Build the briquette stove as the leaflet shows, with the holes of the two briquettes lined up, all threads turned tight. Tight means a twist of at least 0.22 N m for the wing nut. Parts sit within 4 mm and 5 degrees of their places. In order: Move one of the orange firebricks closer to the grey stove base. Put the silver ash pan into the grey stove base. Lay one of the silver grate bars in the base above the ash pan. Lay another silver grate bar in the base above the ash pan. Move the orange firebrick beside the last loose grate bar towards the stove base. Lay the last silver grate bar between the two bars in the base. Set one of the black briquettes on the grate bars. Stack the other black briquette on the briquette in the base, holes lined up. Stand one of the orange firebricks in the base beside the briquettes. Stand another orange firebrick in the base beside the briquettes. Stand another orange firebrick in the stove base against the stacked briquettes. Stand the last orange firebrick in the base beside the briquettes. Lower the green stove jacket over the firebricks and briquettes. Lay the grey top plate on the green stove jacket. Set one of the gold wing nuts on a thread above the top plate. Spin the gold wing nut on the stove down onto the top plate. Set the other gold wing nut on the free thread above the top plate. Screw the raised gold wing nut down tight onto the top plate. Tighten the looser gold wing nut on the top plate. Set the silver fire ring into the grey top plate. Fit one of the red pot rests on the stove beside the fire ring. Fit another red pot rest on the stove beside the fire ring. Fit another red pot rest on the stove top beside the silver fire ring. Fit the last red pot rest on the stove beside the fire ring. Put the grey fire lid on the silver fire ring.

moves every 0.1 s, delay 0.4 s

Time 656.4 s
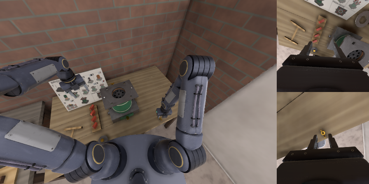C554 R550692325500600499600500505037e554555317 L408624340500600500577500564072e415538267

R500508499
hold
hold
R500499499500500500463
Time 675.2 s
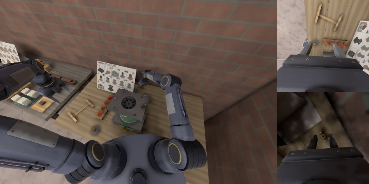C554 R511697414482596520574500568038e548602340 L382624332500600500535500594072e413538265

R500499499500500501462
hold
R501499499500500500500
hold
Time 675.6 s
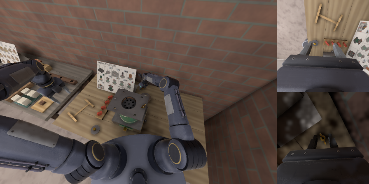C554 R511701414482596521573500568038e547604340 L382624332500600500535500594072e413538265

hold
hold
hold
hold
hold
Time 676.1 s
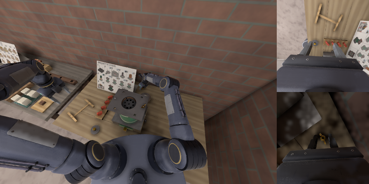C554 R511701414481596520573500568038e548604340 L382624332500600500535500594072e413538265

hold
hold
hold
R499488498
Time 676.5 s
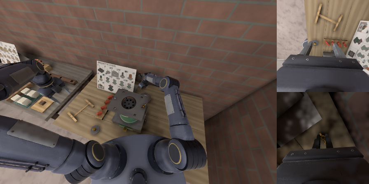C554 R511701414481596520573500568016e548604340 L382624332500600500535500594072e413538265

R498475495500499500500
R493464487500496500500
R488457478500493500500
R484452473500492500500
R484452471499492500500
R483451470499491500500
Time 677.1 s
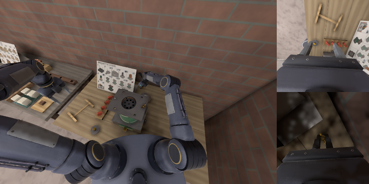C554 R510694412481596520572500569016e549595338 L382624332500600500535500594072e413538265

R482451470500491500500
R482452470500492500500
R481452468499491500500
R479455466499491500500 L501499499
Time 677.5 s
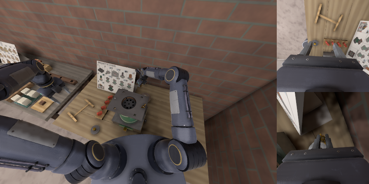C554 R503674401479596518564500577016e550575331 L382624332500600500535500594072e413538265

R478459465500491500500
R475463463500491500500
R472467460499491500500
R468471457499491500500
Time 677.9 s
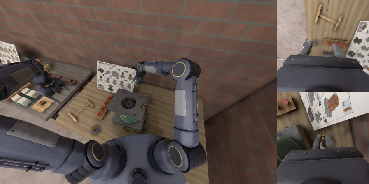C554 R495653388476596515553500585016e551560322 L382624332500600500535500594072e413538265

R468476456500491500500
R466480455500491500500
R466483455500491500500
R466485456500491500500
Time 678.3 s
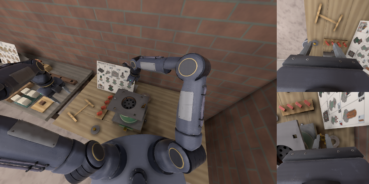C554 R483637371475596511541500591016e549551313 L383624332500600500535500594072e413538265

R469487460500492501500
R478498471499495501500
R489508484499497500500
R496509493
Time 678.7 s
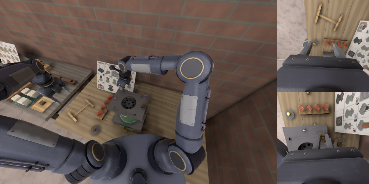C554 R468629352474596508528499596016e544545306 L383624332500600500535500594072e413538265

R498504497
hold
R501501499
hold
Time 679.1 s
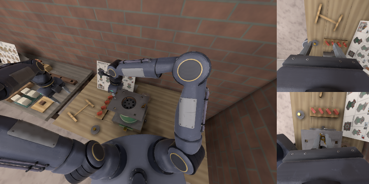C554 R459629341473596505521500598016e540545305 L383624332500600500535500594072e413538265

hold
hold
hold
hold
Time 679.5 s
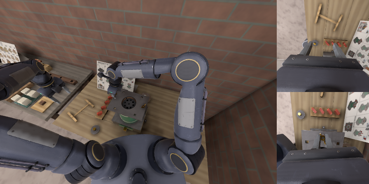C554 R459630341473596505521500598016e540545305 L383624332500600500535500594072e413538265

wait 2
R500506499
R499512499
R499514499
R500512499
R501510499
R501508499501504500500
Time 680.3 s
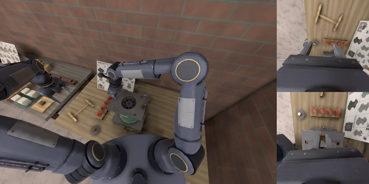C554 R459632341473596505521500598016e539546306 L383624332500600500535500594072e413538265

R501504500501523500500
R502501500500543500500
R502501500500552500500
R502501499500549500500
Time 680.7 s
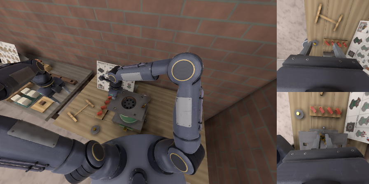C554 R458637341473596506521500598016e538547307 L383624332500600500535500594072e413538265

R501501499500531500500e483497485
R501501498500511500500
hold
hold
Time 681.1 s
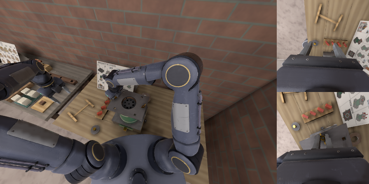C554 R459638342482596521574500567016e527542295 L383624332500600500535500594072e413538265

hold
R500501498500500500530
hold
hold
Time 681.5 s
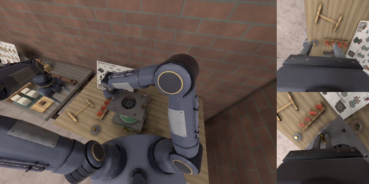C554 R459638342486596524586500552016e526542294 L383624332500600500535500594072e413538265

hold
hold
hold
hold
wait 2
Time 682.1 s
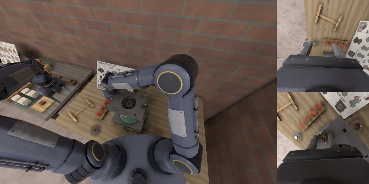C554 R459638341486596524586500552046e525542294 L383624332500600500535500594072e413538265

hold
R502498499495500498500
R503496500491500495500
R503496501489500494500
R503497499489500494500
R503496500489500493500
R502496502490500494500
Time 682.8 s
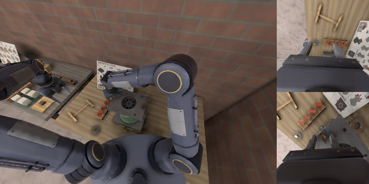C554 R459637342489598518586500552046e525543297 L383624332500600500535500594072e413538265

R502498512494500496500
R503500521
R509500520
R518500514
